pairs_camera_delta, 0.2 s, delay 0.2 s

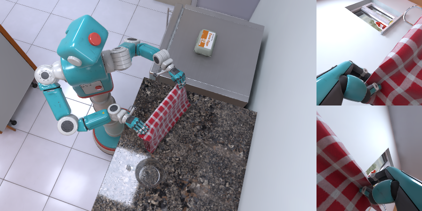R -49 100 1057, 76 63 16, 31 -14 -94, 0, tips 10 22 82, 15 33 83, 2 32 83, -9 31 81, -18 30 72. L 102 -81 1130, 41 81 42, -47 -20 86, 0, tips 12 -17 81, 14 -27 81, 3 -25 81, -8 -28 81, -17 -30 72. Camera 2122, 3 -36 -93

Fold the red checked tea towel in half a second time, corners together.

R: position x=-18 y=-6 z=+21 rotation rx=-0.5 ry=-0.2 rz=+0.0 grip=-1 thumb thumb_x=+6 thumb_y=+36 thumb_z=-26 index index_x=-6 index_y=-23 index_z=-16 middle middle_x=+1 middle_y=-12 middle_z=-7 ring ring_x=+1 ring_y=-3 ring_z=-1 little little_x=+0 little_y=+0 little_z=+0 | L: position x=-18 y=-7 z=+20 rotation rx=+0.4 ry=-0.6 rz=+2.8 thumb thumb_x=+4 thumb_y=-34 thumb_z=-21 index index_x=-4 index_y=+17 index_z=-13 middle middle_x=+1 middle_y=+8 middle_z=-5 ring ring_x=+0 ring_y=+0 ring_z=+0
